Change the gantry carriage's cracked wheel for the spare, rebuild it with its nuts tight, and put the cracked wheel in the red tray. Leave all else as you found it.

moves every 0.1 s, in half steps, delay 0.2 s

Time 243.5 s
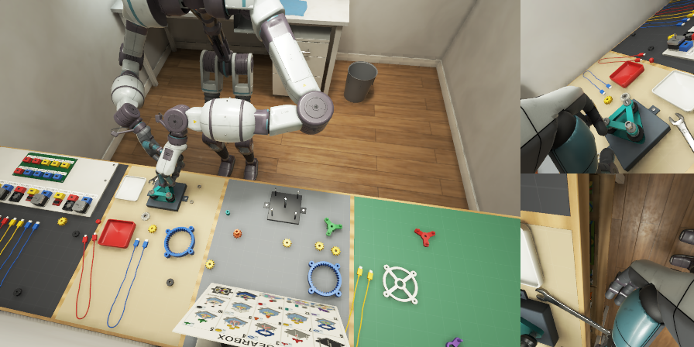C558 R385742424579506439496600503084t521506653i530610654m506610655e322714569 L413717385500600500538500592012t524465633i526420636m509445591e537663411

L551560505499496498500e542516533
L527574501e520526525
L510576502e504532517
L503556500e499524511
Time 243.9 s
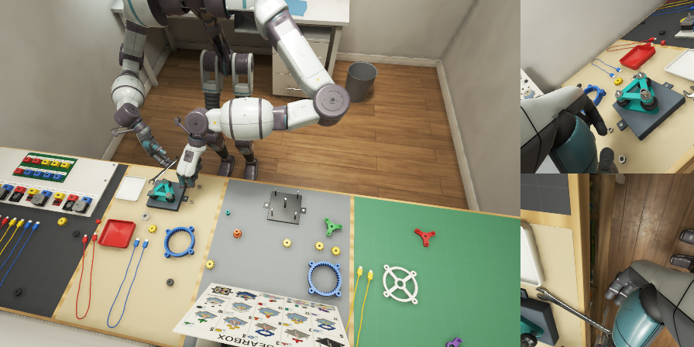C558 R386742424579506439495600503084t521506653i530610654m506610655e322714569 L427726387501600499535500594011t524464633i526420636m509446593e551663419

L500530500e497514505
L500510500e500504503
hold
hold
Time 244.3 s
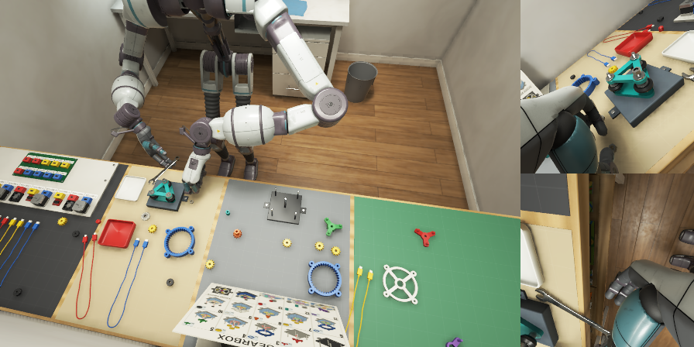C558 R385742424579506439495600504084t521506653i530610654m506610655e322714569 L428736387501600500535500594011t524464633i526420636m509446593e552668422

L500508500500504500500
L500514497500508500500
L500520497500508500500
L502522499500508500500
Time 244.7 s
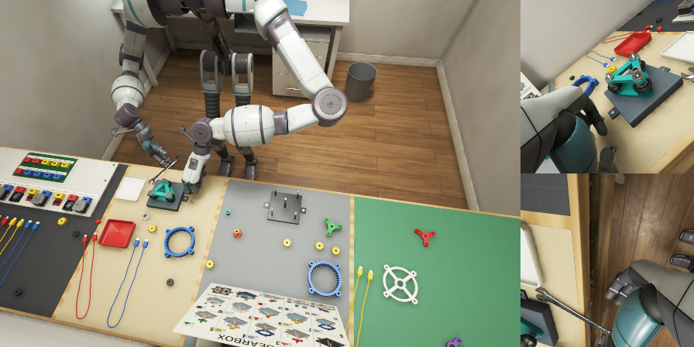C558 R385742424579506439495600503084t521506653i530610654m506610655e322714569 L427737387501600499536500593011t524464633i526420636m509446593e552668422

L500520500
L500514500
hold
L500502500
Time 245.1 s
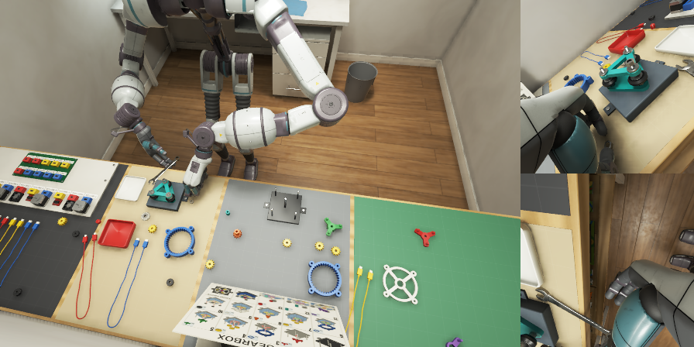C558 R385742424579506439495600503084t521506653i530610654m506610655e322714569 L428741386501600499540500591011t524464633i526420636m509446593e552669423

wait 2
Lt500497500i500504500
Lt500495500i500505500
Lt500496500i500505500
Li501506500
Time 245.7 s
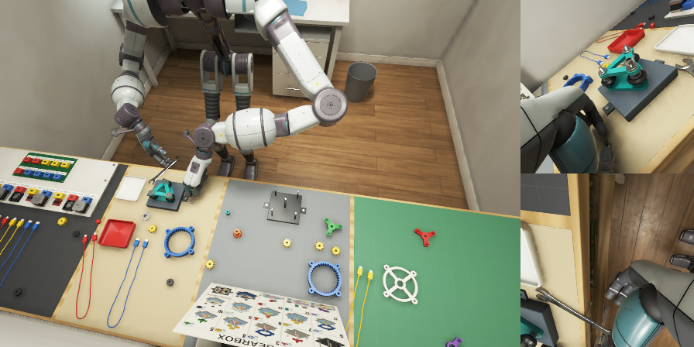C558 R385742424579506439495600503084t521506653i530610654m506610655e322714569 L428741386501600499540500592010t524464633i526421636m509446593e552669423

Lt500498500i501505500
Lt500498500i501506500
Lt500497500i501505500
Lt500496500i500505500
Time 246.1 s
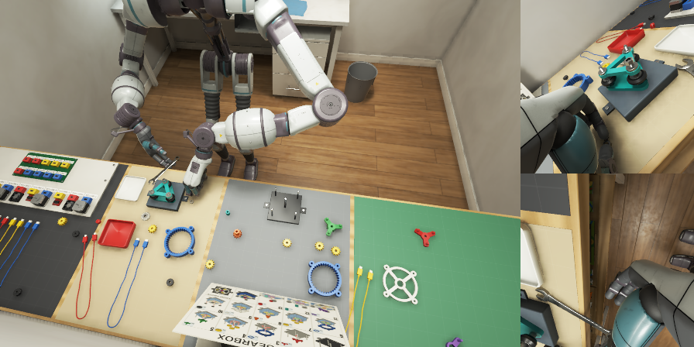C558 R385742424579506439495600503084t521506653i530610654m506610655e322714569 L428741386501600499540500592002t524459633i527428636m509446593e552669423

Lt500499499i500501499
L500502500t501497498i501503497m500500498
Lt501496498i501504497m500501496
Lt501494498i501506497
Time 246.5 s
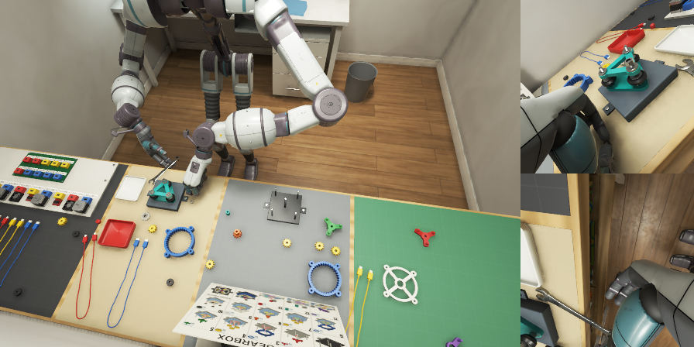C558 R385742424579506439495600503084t521506653i530610654m506610655e322714569 L427741386501600499540500592000t524458634i527431637m509446593e552669423

Lm500500496
Lt501493497i501507497m500500496
Lm500500496
L500496500m500500496
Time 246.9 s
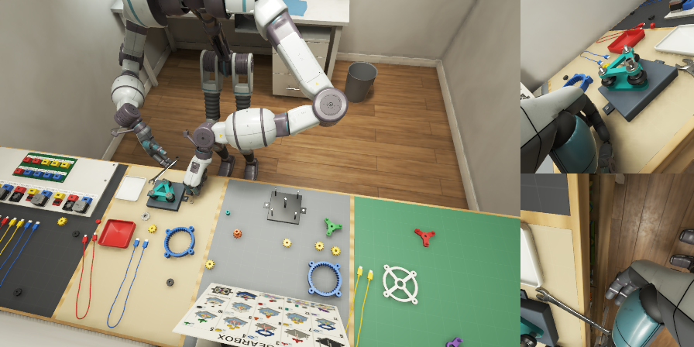C558 R385742424579506439495600503084t521506653i530610654m506610655e322714569 L428741386501600499540500592000t524458633i527431636m509446588e552669423

L500488500
L500476500m500500496
L500466500e507480492
L500450500e507472489
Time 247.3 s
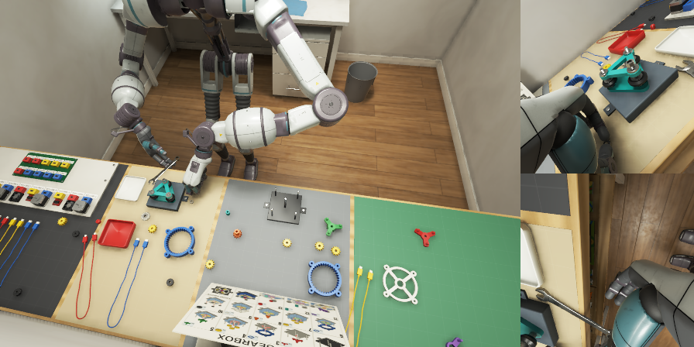C558 R385742424579506439495600503084t521506653i530610654m506610655e322714569 L428740386501600499540500592000t524458633i527431636m509446583e552669423

L499430498m500499498e507466487
L493420498e499466483
L484424493e490470478
L466442489500498500500e470480470
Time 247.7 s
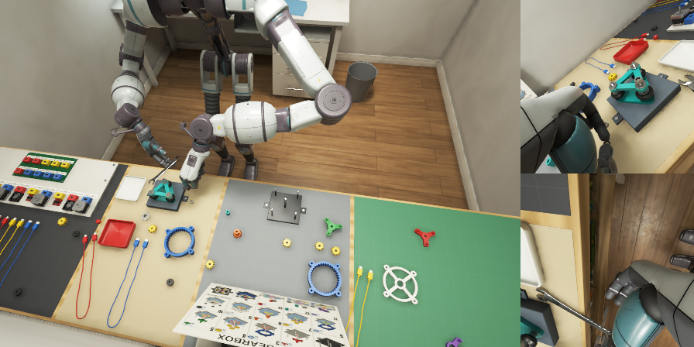C558 R385742424579506439495600503084t521506653i530610654m506610655e322714569 L427728386501600499540501591000t524458634i527431636m509445580e553664421

L446466482500496500500
L426484472500494500500
L410494468500492500500e405514456
L400500465500492500500e394514455
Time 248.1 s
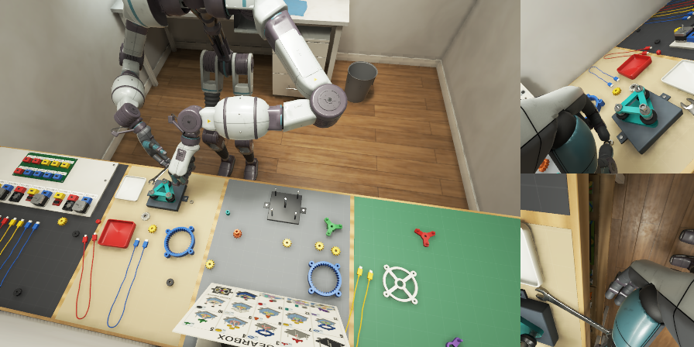C558 R385742424579506439495600503084t521506653i530610654m506610655e322714569 L419718384500600499539501592000t524458634i527431636m509445579e548660416

L394500465500492500500e389514459
L404500467500492500500e397512468
L418498471498492501500e413508478
L441504478e436506488
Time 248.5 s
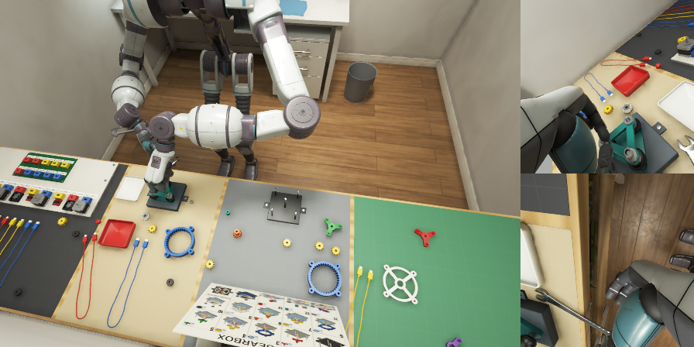C558 R385742424579506439495600503084t521506653i530610654m506610655e322714569 L399717377501600500533500594000t524458634i527431636m509445579e527663407

L460510486498496501500
L478510492
L490508498
hold
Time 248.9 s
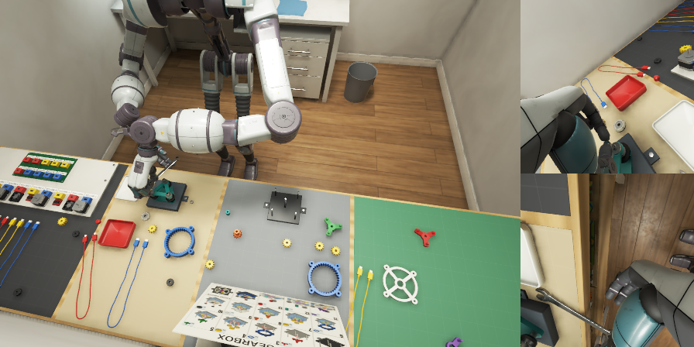C558 R385742424579506439495600503084t521506653i530610654m506610655e322714569 L387718373500600500530500596000t524458634i527431636m509445579e512664404

hold
hold
L501502502500500503500
L503506500499500506500
L504510499501500507500
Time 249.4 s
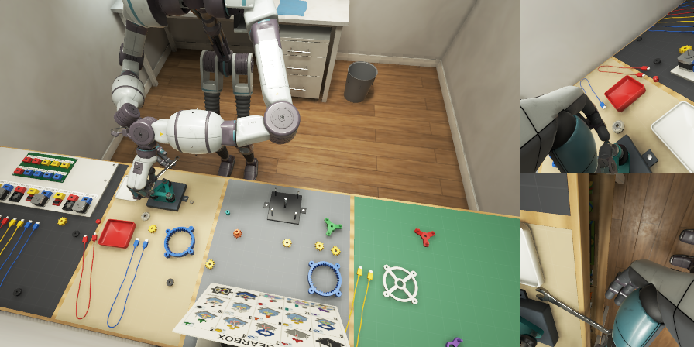C558 R385742424579506439495600503084t521506653i530610654m506610655e322714569 L387719372500600500529500596000t524458634i527431636m509445579e511665404

L504512499
L502512499500500503500
L500510500
hold
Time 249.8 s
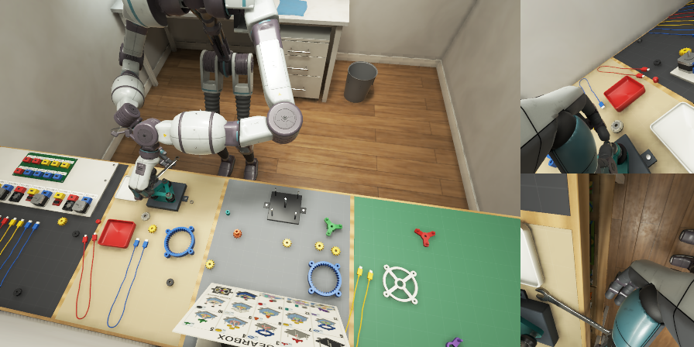C558 R385742424579506439495600503084t521506653i530610654m506610655e322714569 L387721372496600500530501596000t524458634i527431636m509445579e513667405

hold
L498498501m500499500
Lt500497499i500503498
L500496500t500501500i500499500m500501500
L501492502m500501500
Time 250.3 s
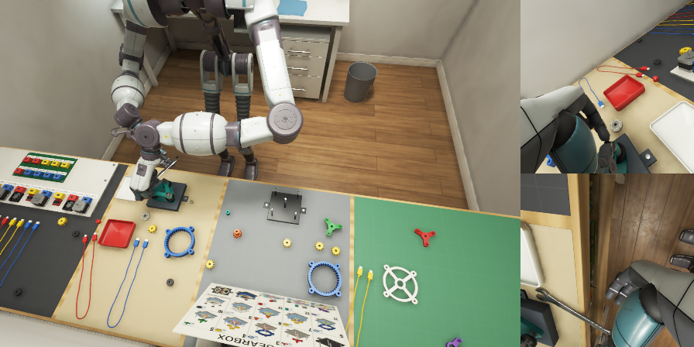C558 R385742424579506439495600503084t521506653i530610654m506610655e322714569 L387722372496600500529502596000t524458633i527431636m509445579e513668405

L510480500i500499500
L522472498t500503500i499495500m500500504
L546478493500502497500t500506500i499492499m500500507e544476500
L572492493500504497500t500508500i499490499m500501509e566476508
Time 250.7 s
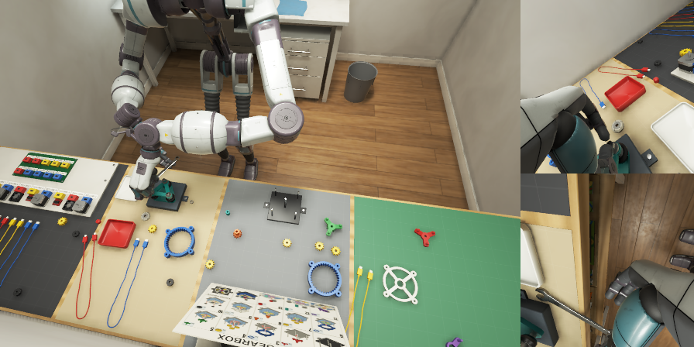C558 R385742424579506439496600503084t521506653i530610654m506610655e322714569 L388719372496600499529502596001t524459633i527430636m509445579e514667405

L595500490499504496500t500505500m500500508e588478519
L605500490500506497500t500501500m500500506e598480529
L603508491500506497500t500498500e595482534
L593524491502504496500m500500502e583490536
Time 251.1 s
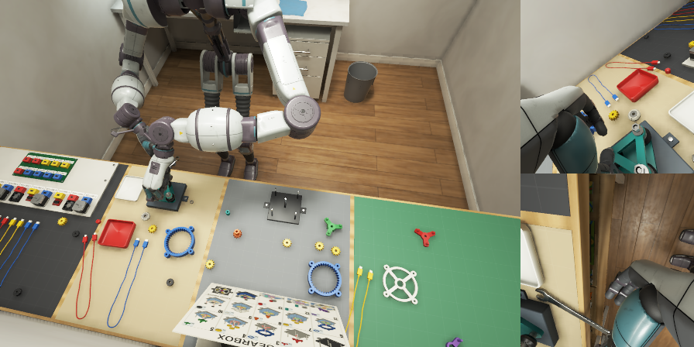C558 R385742424579506439496600503084t521506653i530610654m506610655e322714569 L404717371498600499532502595013t524466633i526419635m509446590e527663407

L567552494e556506532
L542574497500502497500e531522526
L518582501e509532518
L506568498e500528513
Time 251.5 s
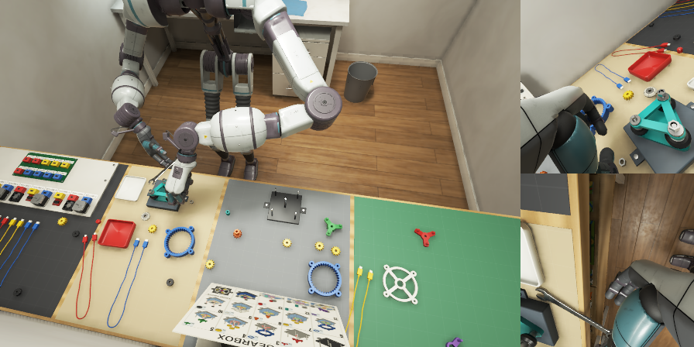C558 R385742424579506439495600503084t521506653i530610654m506610655e322714569 L421724369500600499534501594011t524464633i526419635m509446592e543661414

L500540500
L500514500
hold
hold
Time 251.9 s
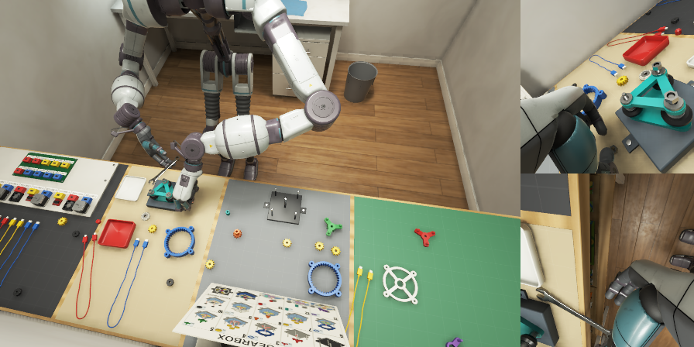C558 R385742424579506439495600503084t521506653i530610654m506610655e322714569 L422736369501600499535501594011t524464633i526419635m509446593e544666417

L500514500500504500500
L500526500500508500500
L500530500
L500520500501504502500
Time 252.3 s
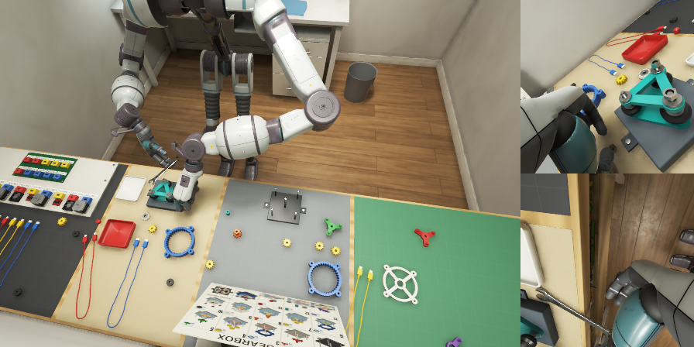C558 R385742424579506439495600503084t521506653i530610654m506610655e322714569 L422738369501600499537500593011t524464633i526419635m509446593e544667417

L500512500
hold
L500500500
hold
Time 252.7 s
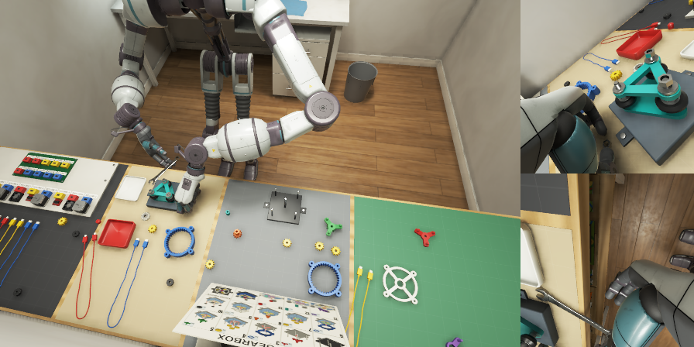C558 R385742424579506439495600503084t521506653i530610654m506610655e322714569 L422741369500600500539500592011t524464633i526419635m509446593e545668418

Li500502500
Lt500496500i500505500
hold
Li500505500
Lt500498500i500505500
Lt500498500i501505500
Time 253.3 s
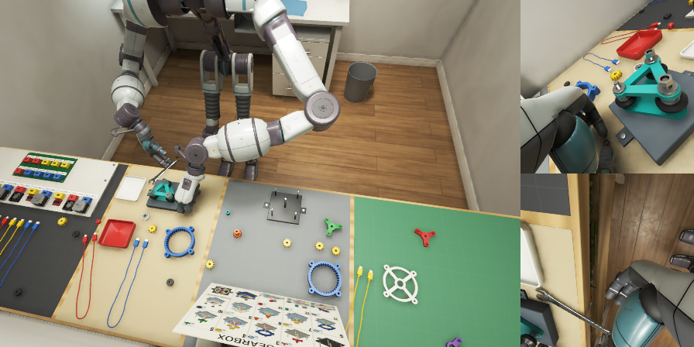C558 R385742424579506439495600503084t521506653i530610654m506610655e322714569 L422741369500600500539500592007t524462633i526423635m509446593e545668418

Lt500497500i501505500
Lt500496500i501505500
Lt500496500i500505500
Lt500499499i500501499
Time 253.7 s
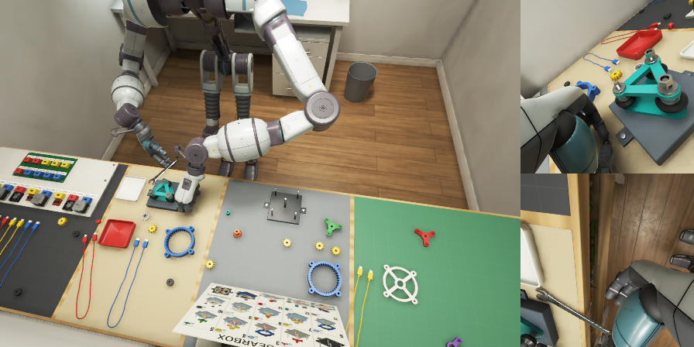C558 R385742424579506439495600503084t521506653i530610654m506610655e322714569 L422741369500600500539500592002t524459634i527428636m509446593e545668418

Lt501497497i501503497m500500498
Lm500500496
Lt501495498i501505498
Lm500500496
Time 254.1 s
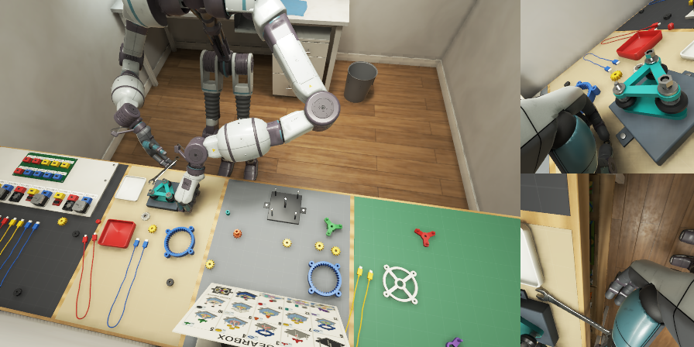C558 R385742424579506439495600503084t521506653i530610654m506610655e322714569 L422741369500600500539500592000t524458633i527430636m509446592e545668418

Lt501494498i501506498m500500496
hold
Lt501493497i501506497m500500496
L500500500
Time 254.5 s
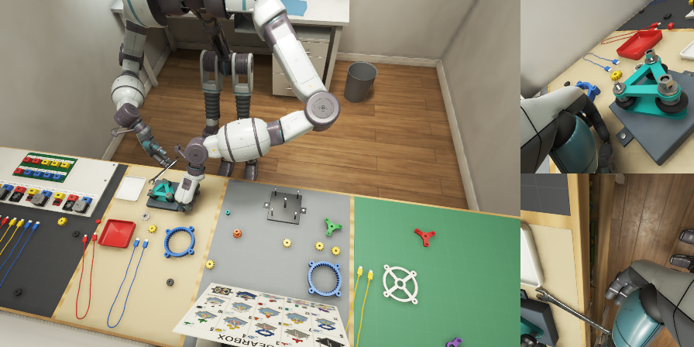C558 R385742424579506439495600503084t521506653i530610654m506610655e322714569 L422741369500600500539500592000t524458633i528431636m509446587e545668418

L500492500m500500496
L500482500
L499472498m500499497
L500464500e504480492
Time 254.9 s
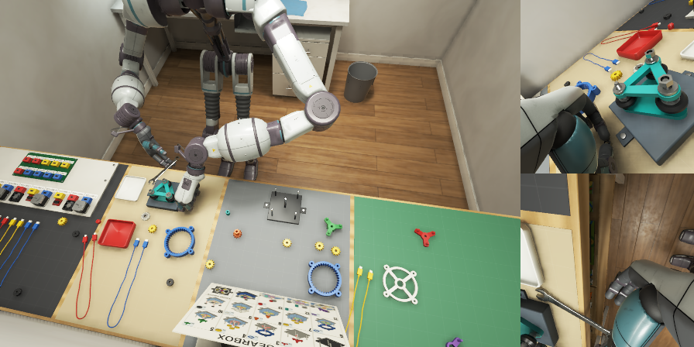C558 R385742424579506439495600503084t521506653i530610654m506610655e322714569 L422741369500600500539500592000t524458633i528431636m509446582e545668418

L500442500e506468488
L497424500e506462485
L489420499e497466484
L478432502e486472480
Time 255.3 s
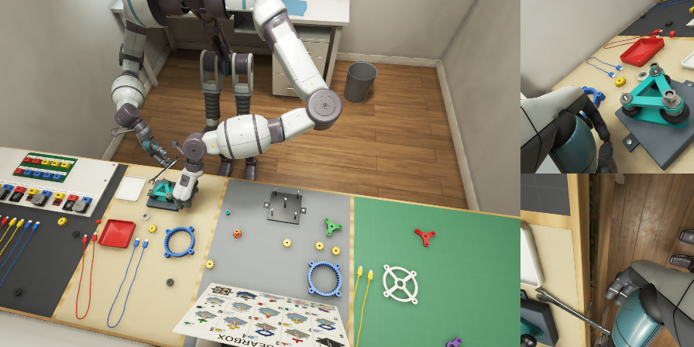C558 R385742424579506439495600503084t521506653i530610654m506610655e322714569 L422733369500600500539500592000t524458633i528431636m509445579e546664416

L459450500499502498500
L442472501499504498500
L433488500
L438498499500504500500e444504476
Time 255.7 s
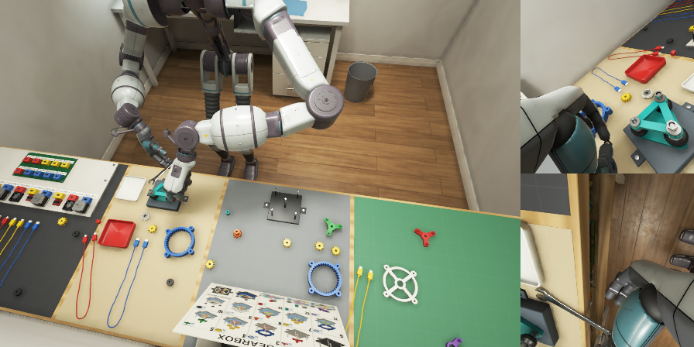C558 R385742424579506439495600503084t521506653i530610654m506610655e322714569 L419720369500600499539501592000t524458633i528431636m509445579e543659413

L452506501
L467508501
L486510501
L494504499
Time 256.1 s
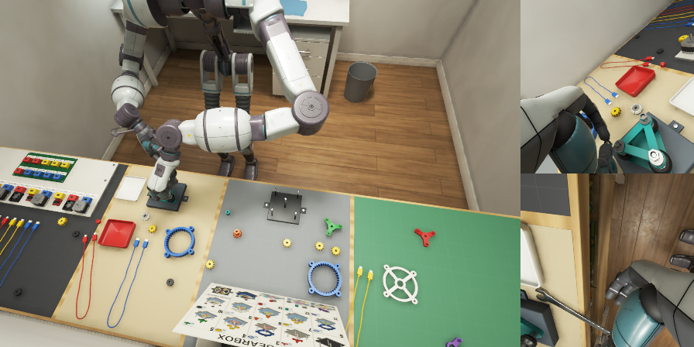C558 R385742424579506439495600503084t521506653i530610654m506610655e322714569 L405717369501600499542501591000t524458633i528431636m509445579e532660408

hold
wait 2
L501504502501500502500
L503510500501500504500
L503512500501500504500
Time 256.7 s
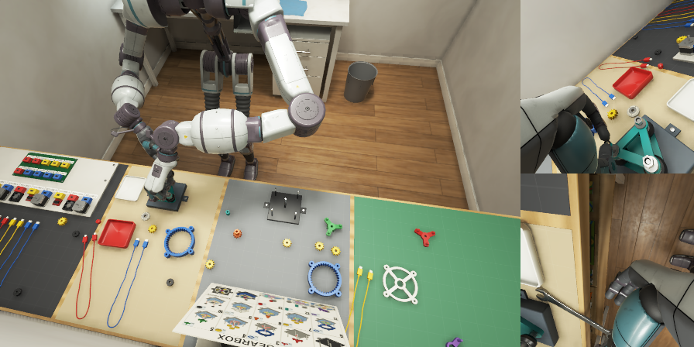C558 R385742424579506439495600503084t521506653i530610654m506610655e322714569 L403719369500600499542501591000t524458633i528431636m509445579e530661407

L503512500501500504500
L500512500
hold
hold
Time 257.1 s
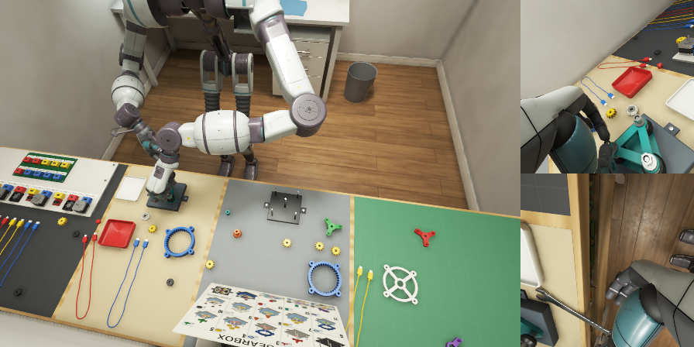C558 R385742424579506439495600503084t521506653i530610654m506610655e322714569 L404721369498600500542501591000t524458633i528431636m509445579e532662409

hold
Lt500496499i500504498
L498498501t500499500i500501500
L500496500t500501500i500499500
L500492500
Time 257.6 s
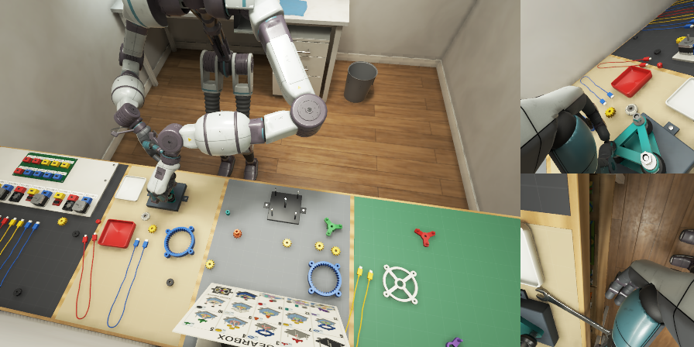C558 R385742424579506439495600503084t521506653i530610654m506610655e322714569 L404722369497600500542501591000t524458634i527431636m509445579e532663409

L501480502t500502500i500498500
L503468503497500500500t500504500i499494500m500501506
L508466507490498503500t500507500i498491500m500502509e514486501
L514470514479494506500t500508501i498491499m500501509
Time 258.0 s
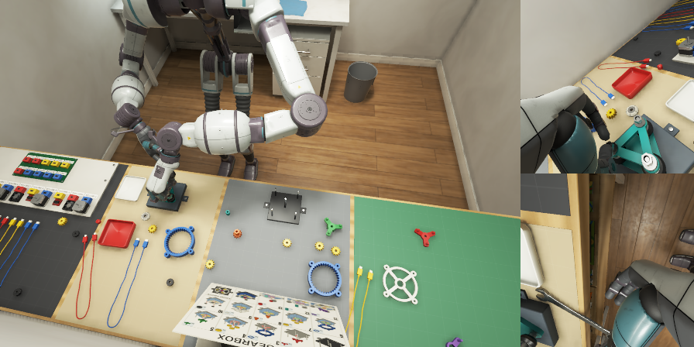C558 R385742424579506439495600503084t521506653i530610654m506610655e322714569 L404719370497600500542501591002t524459634i528429636m509445580e532662409

L522476524469492510500t500504500i499494499m500500507
L527480530462490510500
L524482527466490509500t500499499m500499503
L519486520472492507500e519518518
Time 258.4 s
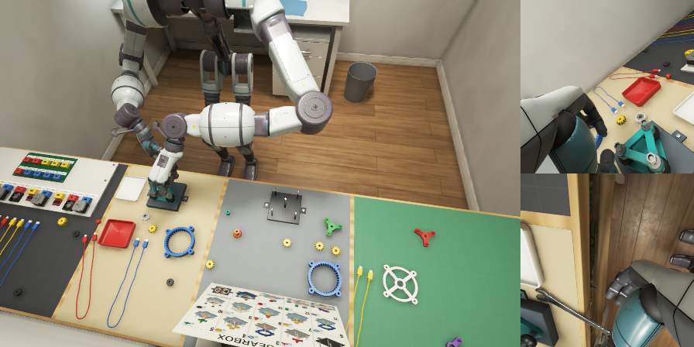C558 R385742424579506439496600503084t521506653i530610654m506610655e322714569 L407713372492598483538518591013t524466634i526419635m509446591e536662411

L509494511
L503500503
hold
L500500500500500500500
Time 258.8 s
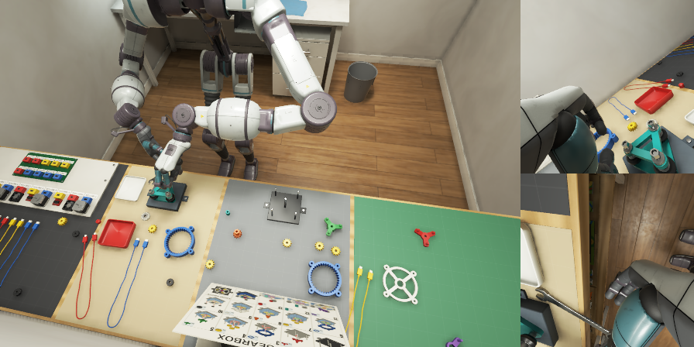C558 R385742424579506439495600503084t521506653i530610654m506610655e322714569 L410710375489594467533534588013t524466633i526418635m509446593e541666415

L500500500t501500500
Lt516492503i499490504m499500507
Lt544472500i500460511m498487539
Lt556451486i502430501m496434561
Lt543436468i507427484m498380532
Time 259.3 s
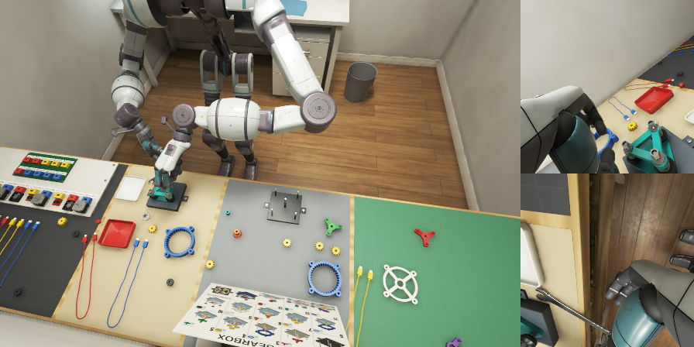C558 R385742424579506439495600503084t521506653i530610654m506610655e322714569 L410710375489594467532534588013t528464634i525416636m509446595e541666415

Lt508435459i510454479m500384488
Lt487454469i509482487
Lt492479481i506490491m501487490
Lt495497499i499507508m500511509
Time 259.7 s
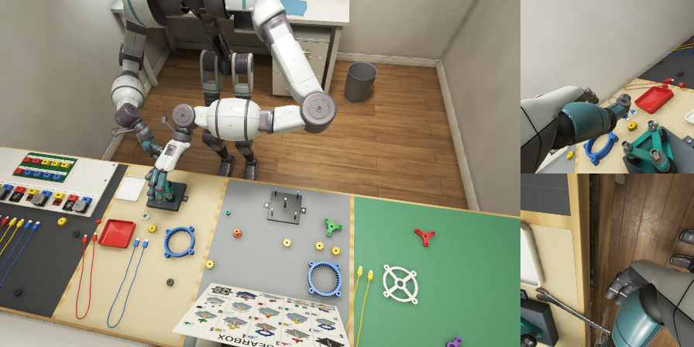C558 R385742424579506439495600503084t521506653i530610654m506610655e322714569 L410710375489594467532534588042t590395607i531333630m506332645e541666415

Lt497517512i490544529m499558526
Lt486535519i488585534m500608501
Lt472549511i494590518m502606459
Lt460553498i500566501m503563444
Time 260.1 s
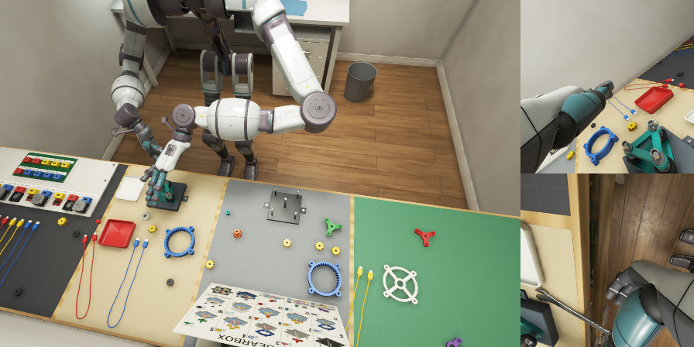C558 R385742424579506439495600503084t521506653i530610654m506610655e322714569 L410710375489594467533534588019t576379597i532342638m506337646e541666415

Lt471536493i501532495
Lt483519493
Lt494504496i501505499m500501492
L500502500t498502498i501504499
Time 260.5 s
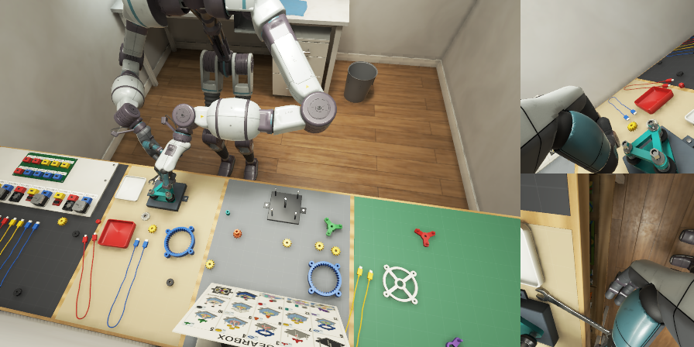C558 R385742424579506439495600503084t521506653i530610654m506610655e322714569 L410710375489594467533534588000t539440607i525434655m508445601e541666415

L500516500t498501498i500502499
L502532499i500503499
L500544500
L500546500t499499499e499518508
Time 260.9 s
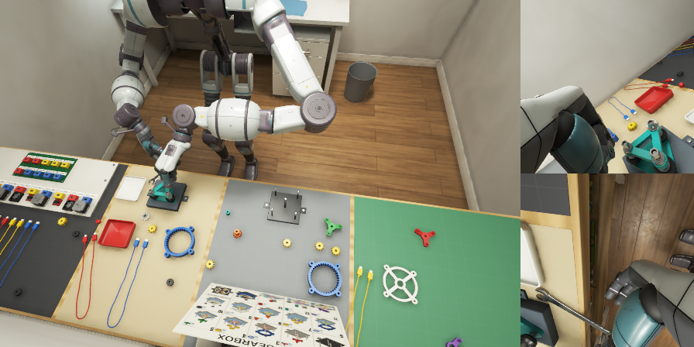C558 R385742424579506439495600503084t521506653i530610654m506610655e322714569 L410711375489594467533534588000t532445601i526438654m508445594e541667415

L500530500
L500512500
hold
hold
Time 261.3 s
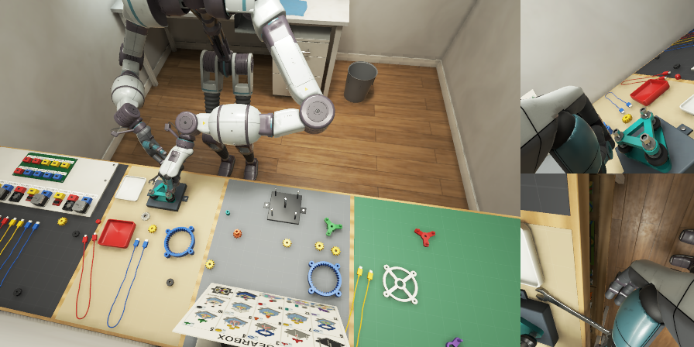C558 R385742424579506439495600503084t521506653i530610654m506610655e322714569 L410720375489594467533534588000t530446600i526440654m508446593e541670417

Rt500501500i500497500m500498500 L484500474
Rt500505500i500494500m500495500 L471500454
Rt500508500i500491500m500492500 L464500462
Rt500510500i500490500m500490500 L464500493e467502485
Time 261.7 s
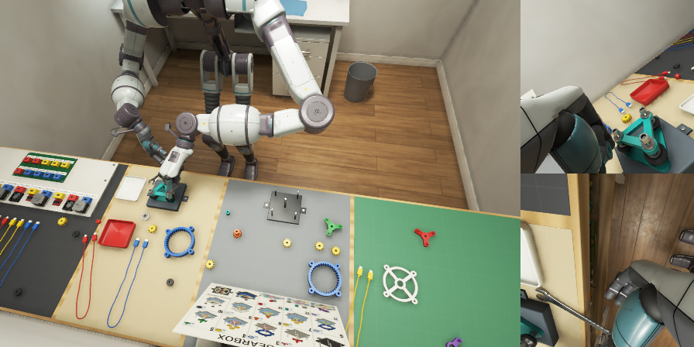C558 R385742424579506439495600503084t521506653i530610654m506610655e322714569 L410720375489594467533534588000t530446600i526440654m508446593e540671416

Rt500510500i500489500m500489500 L465500533e471510493
Rt500510500i500489501m500489500 L481500556e486514501
Rt500509500i500489501m500489500 L521500545e523504512
Rt500509500i500489500m500489500 L557500510i501507498e554490518
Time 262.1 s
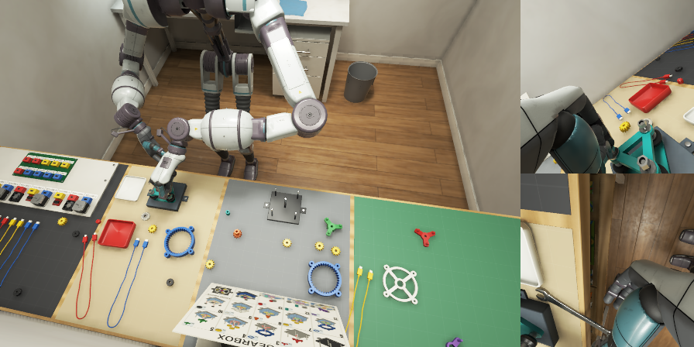C558 R386742424579506439495600504064t522515653i530599654m506600655e322714569 L404720369489594468532534588000t530445600i525436655m508446593e533671414

Rt500510500m500493500 L540498470i500502499e535484508
Rt500510500i500494500m500494500 L497504451i500501500e494490492
Rt500502499i500495499m500497499 L465502464
Rt501513496i500488497m500492498 L461500493
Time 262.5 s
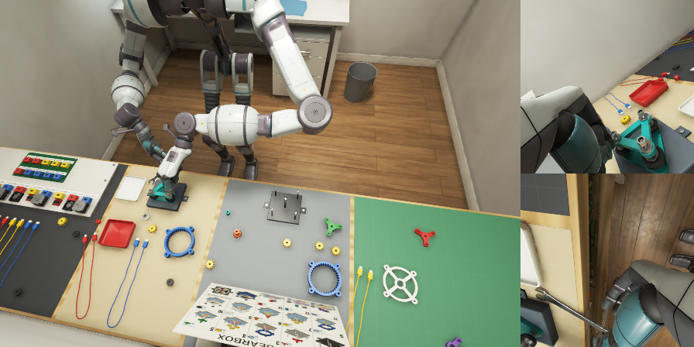C558 R386742424579506439495600503036t522528654i530584655m506585655e321714569 L409720373489594467532535588000t530445600i526440654m508446593e539671416

Rt500502500i500499500m500498500 L466498535
Rt500503500i500499500m500499500 L484498557i500503499e486516501
Rt500511498i500495499m500497499 L524500542i501508498e522502511
Rt499499501i500503501m500501501 L556500509i501509497e554486518
